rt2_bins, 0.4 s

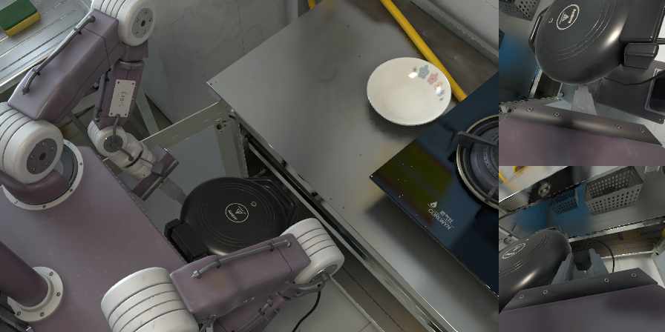R 309 -133 464, 75 24 -62, 16 -97 -17, 34. L 266 140 472, 25 -35 -90, -97 -9 -23, 0. Camera 81 -485 1729, 25 41 -88, 77 -63 -8

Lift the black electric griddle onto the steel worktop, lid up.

0 128 128 156 128 128 128 197 128 128 156 128 128 128 255
